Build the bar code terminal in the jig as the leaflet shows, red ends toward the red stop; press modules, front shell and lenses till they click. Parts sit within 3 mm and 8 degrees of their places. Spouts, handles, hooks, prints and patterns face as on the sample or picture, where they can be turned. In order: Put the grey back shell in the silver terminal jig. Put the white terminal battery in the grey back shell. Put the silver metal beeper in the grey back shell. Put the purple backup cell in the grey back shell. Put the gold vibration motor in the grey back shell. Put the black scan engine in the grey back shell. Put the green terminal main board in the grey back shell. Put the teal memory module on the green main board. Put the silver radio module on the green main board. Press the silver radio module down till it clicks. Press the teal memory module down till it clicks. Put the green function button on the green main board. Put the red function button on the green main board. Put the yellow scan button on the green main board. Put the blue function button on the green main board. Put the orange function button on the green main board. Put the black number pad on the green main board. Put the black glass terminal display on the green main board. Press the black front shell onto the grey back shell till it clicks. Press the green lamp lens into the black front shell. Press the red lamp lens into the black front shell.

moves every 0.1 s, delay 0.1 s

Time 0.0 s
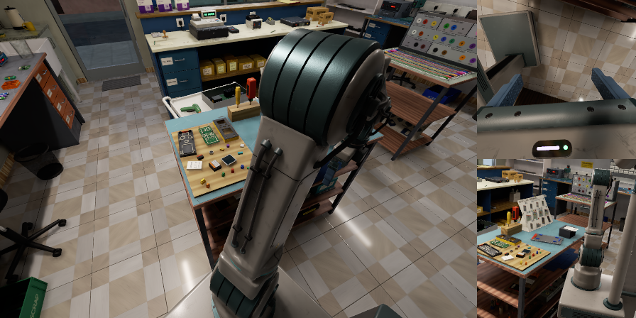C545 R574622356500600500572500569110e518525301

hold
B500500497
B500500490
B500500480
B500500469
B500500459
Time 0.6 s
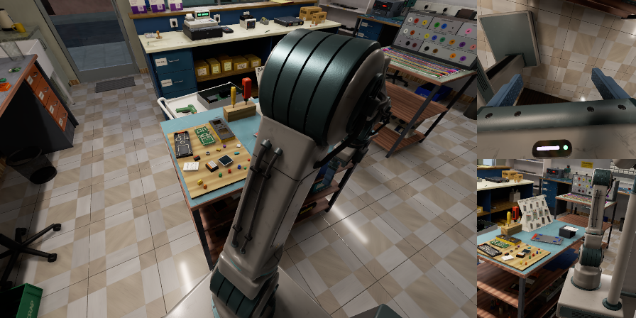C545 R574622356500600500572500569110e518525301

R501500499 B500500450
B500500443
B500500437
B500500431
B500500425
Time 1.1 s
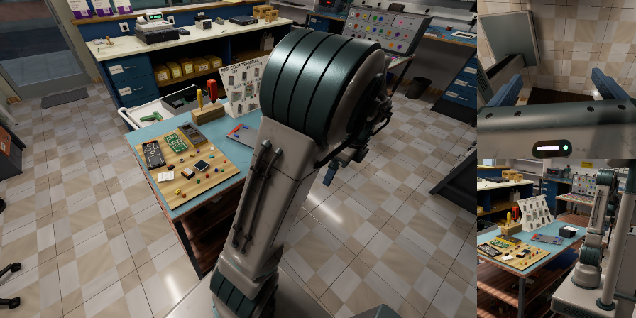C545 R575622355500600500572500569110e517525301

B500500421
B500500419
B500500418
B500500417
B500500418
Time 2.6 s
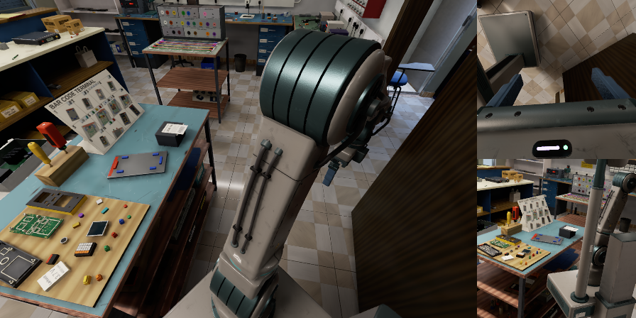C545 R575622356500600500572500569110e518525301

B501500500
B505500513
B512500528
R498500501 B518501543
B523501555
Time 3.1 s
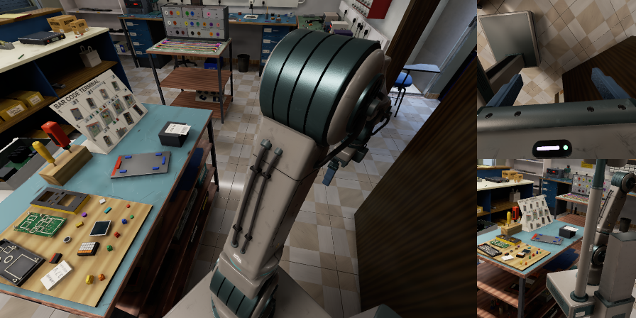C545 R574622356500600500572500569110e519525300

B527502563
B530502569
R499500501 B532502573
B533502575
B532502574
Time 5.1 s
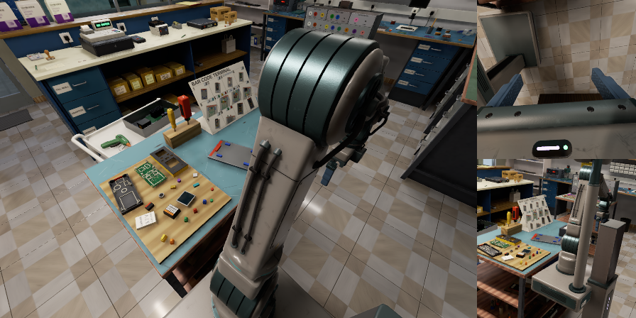C545 R572622356500600500572500569110e517525301

R460505504500501500500
R451506505
R446507505500501500500
R444508505
R443508505500501501500
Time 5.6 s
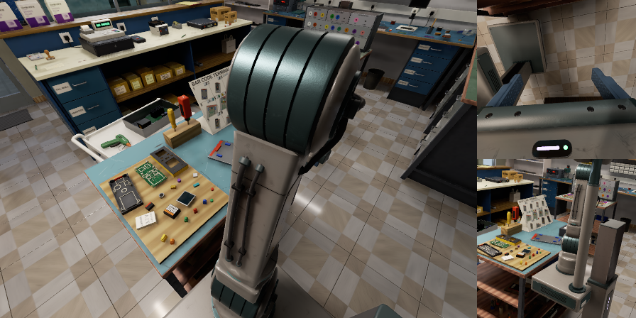C545 R549626358500600500573500568110e510522295

R444508505
R444508505500501501500
R443508505
R443508505500501500500
R444508505
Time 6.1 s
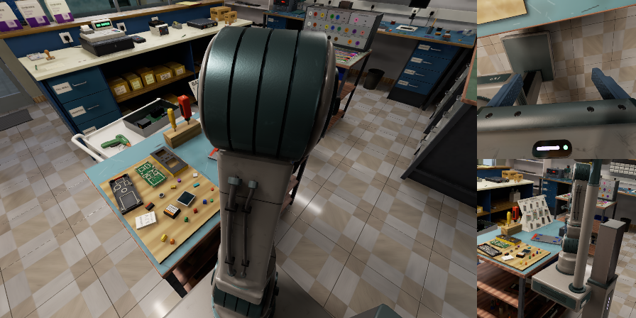C545 R518630361500600500574500567110e503522291

R444508506500501501500
R444508505
R444508505500501501500
R444508505
R444508505
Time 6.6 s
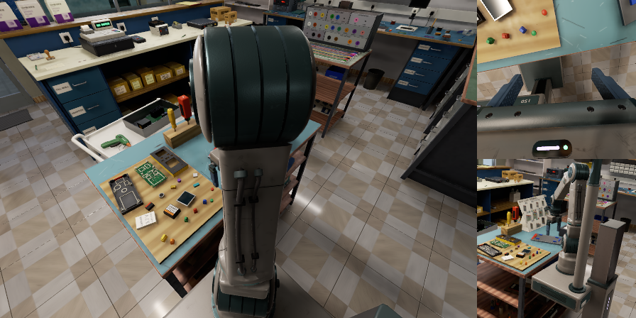C545 R488634364500600500576500565110e500522295

R444508505500501501500
R443508505
R443508505500501500500e490508528
R444508505500501500500
R445508505
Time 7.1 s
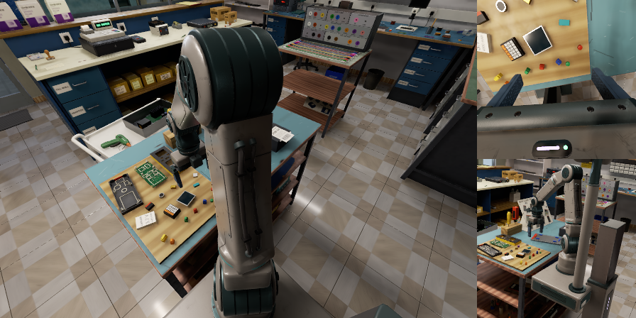C545 R458639367501600500577500564110e495525308

R444508505500501501500
R443508505
R444508505500501500500
R444508505
R444508505500501501500
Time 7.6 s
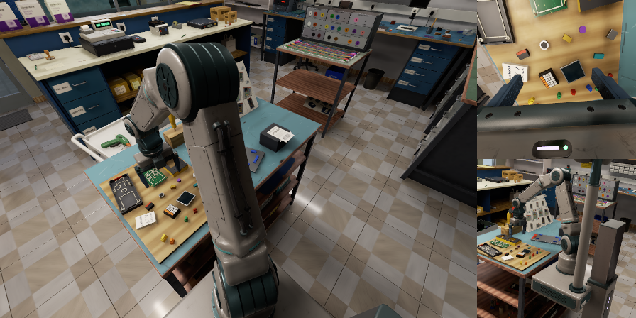C545 R428643370501600499578500563110e483532323

R445508505
R445509505500501501500
R445511505501501500500
R446513505501501500500
R452516504
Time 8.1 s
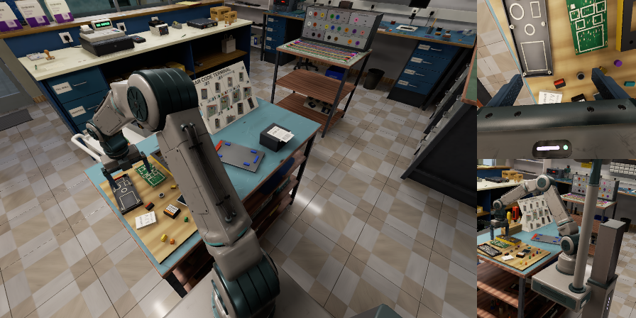C545 R398648373501600500579500562110e465545333

R461518503
R475518502
R488515501
R496509501
hold
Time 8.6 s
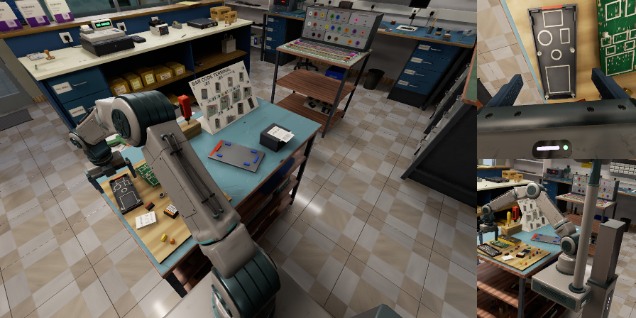C545 R383657375500600500579500561110e452557338

hold
hold
hold
R500508501500501500485
R500517501
R500523501e496511508
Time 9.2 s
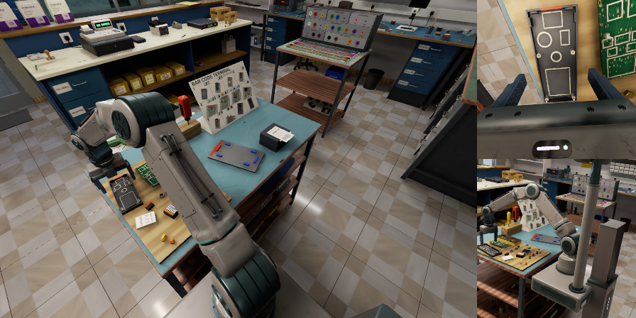C545 R383659375500600500580500561095e451558338

R500524501
R501522501
R501519500
R500513500
R500509500
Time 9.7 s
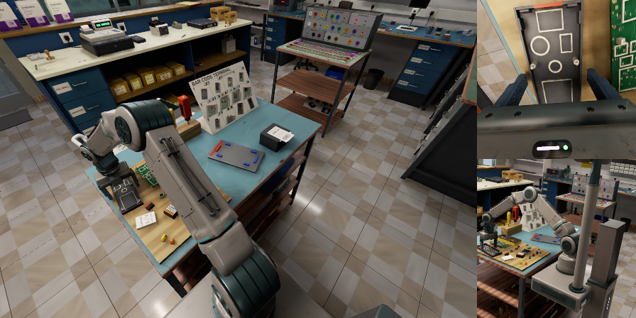C545 R383671375500600500580500561095e449564341

R500505500
hold
hold
hold
R500499500500500499460
R500499500500500499460
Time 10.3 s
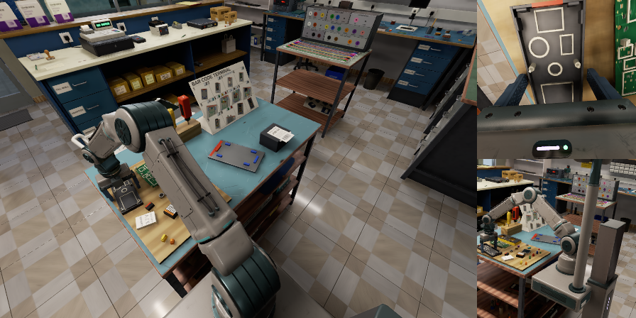C545 R383673375500600500580500561094e448565342

R500500500500500500460
R500500500500500500490
R500500500500500500490
R500500500500500500490
R500497500
R500490500
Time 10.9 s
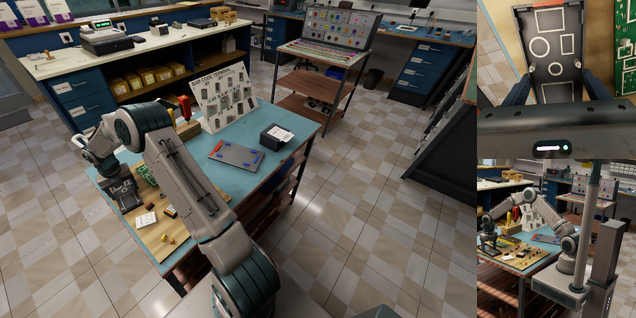C545 R383672375501600500580499561079e448565342

R503481502
R509472504500499500500
R520471510500497500500
R534476517500496500500
R544486522500495500500
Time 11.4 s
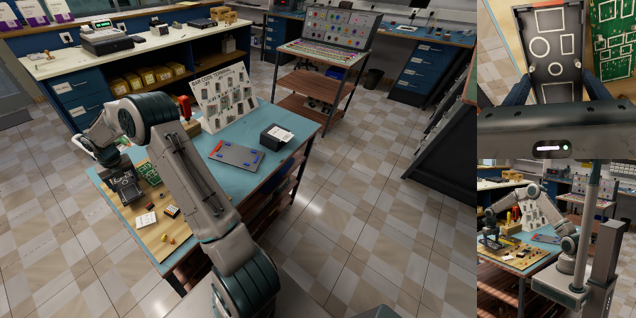C545 R389661378501600500578499563079e453559340

R548493524500494500500
R548497525500494500500
R548500525500494499500e531493511
R549501525500494499500
R549502525500494500500
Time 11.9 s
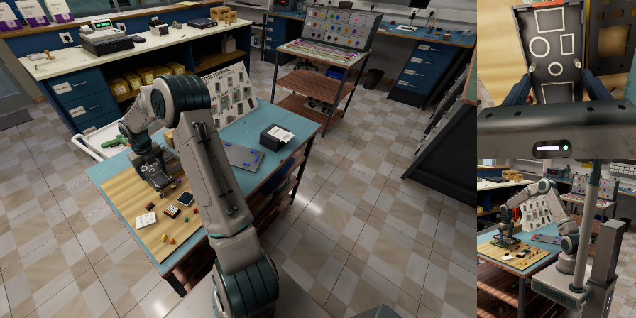C545 R414658391501600500571499571079e469552344

R548501524500494500500
R548501524500495499500
R548501524500495499500
R548502524500494500500
R549501525500494500500
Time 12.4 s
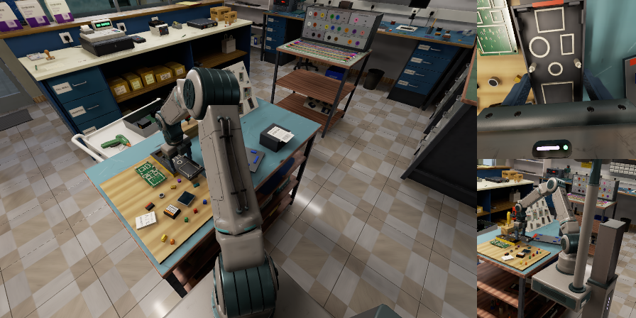C545 R441659404501600500563499578079e485550348

R549501525501494500500
R548501525501494499500
R548502524500495499500e528508508
R548502524500495500500
R549502524500494500500
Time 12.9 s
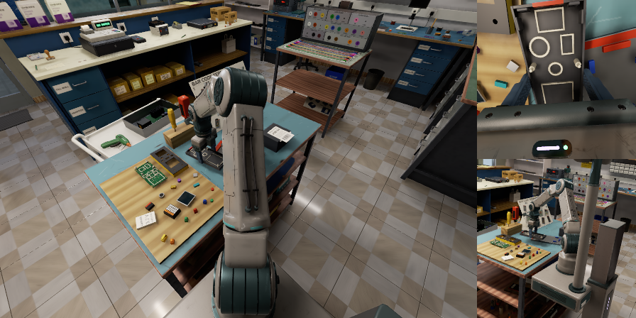C545 R467660417502600500554499584079e499552352

R548501525501494500500
R547504524500494499500
R545506522500495499500
R539509520500496500500
R529510515501496500500
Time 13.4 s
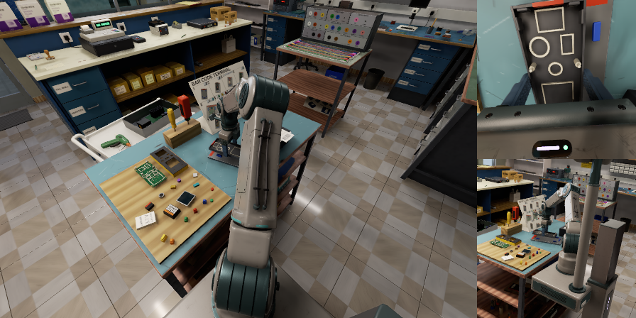C545 R492662429502600501544499590079e512558356

R517512509
R508509504
hold
hold
hold
hold
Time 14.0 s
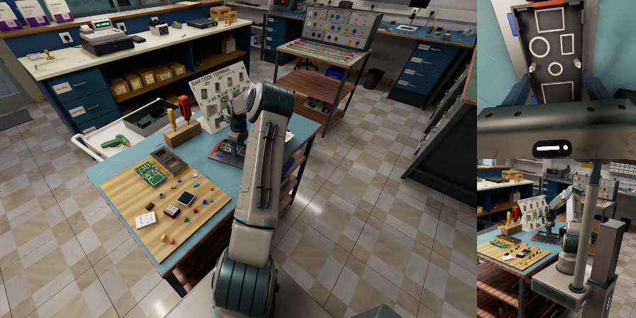C545 R499666433502600501542498591079e517563359

R496503498499499500500
R493506497498499501500
R495507498
R499506500
R500505500
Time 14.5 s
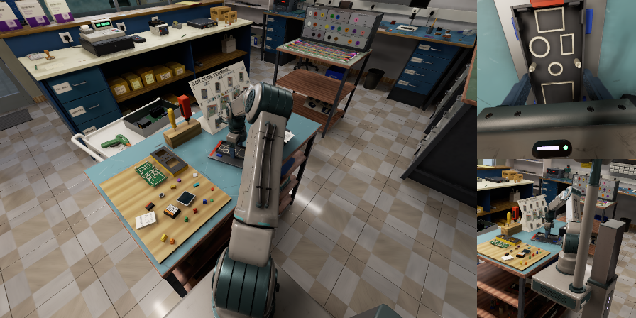C545 R497669432501600500541500591079e516564360

R500504500
R500504500
R500505500
R500507499
R500506499
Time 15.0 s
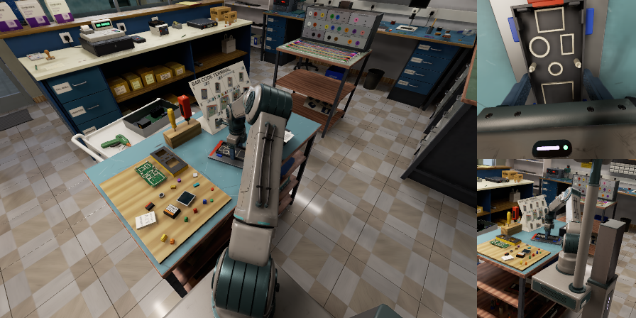C545 R497671432500600500542500591079e516566361

R500502499
hold
hold
R500502499500500500511
hold
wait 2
